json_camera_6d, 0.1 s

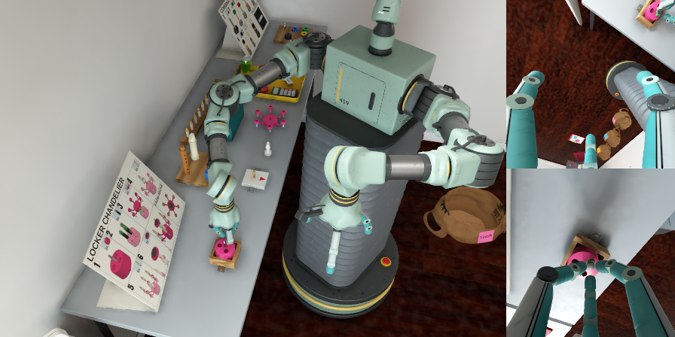R -82 211 1373, 2 69 72, 97 16 -19, 17, tips 0 -16 146, 15 8 147, -15 8 146. L 189 160 994, 3 69 73, -71 -50 50, 142, tips 0 82 147, 71 -41 147, -71 -41 147. Base. Camera 1236, -2 -69 -72
{"right": {"position": [-0.082, 0.211, 1.373], "rotation": [0.246, -0.706, 0.664, 0.969, 0.163, -0.185], "gripper": 0.017, "thumb": [0.000, -0.016, 0.146], "index": [0.015, 0.008, 0.147], "middle": [-0.015, 0.008, 0.146]}, "left": {"position": [0.189, 0.160, 0.994], "rotation": [-0.703, 0.529, -0.476, -0.711, -0.498, 0.496], "gripper": 0.142, "thumb": [0.000, 0.082, 0.147], "index": [0.071, -0.041, 0.147], "middle": [-0.071, -0.041, 0.147]}, "base": [0.000, 0.000, 0.000]}

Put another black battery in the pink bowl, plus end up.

{"right": {"position": [-0.091, 0.167, 1.385], "rotation": [0.246, -0.707, 0.663, 0.969, 0.163, -0.186], "gripper": 0.029, "thumb": [0.000, -0.022, 0.146], "index": [0.019, 0.011, 0.147], "middle": [-0.019, 0.011, 0.146]}, "left": {"position": [0.189, 0.160, 0.994], "rotation": [-0.702, 0.528, -0.477, -0.711, -0.497, 0.497], "gripper": 0.142, "thumb": [0.000, 0.082, 0.147], "index": [0.071, -0.041, 0.147], "middle": [-0.071, -0.041, 0.147]}, "base": [0.000, 0.000, 0.000]}
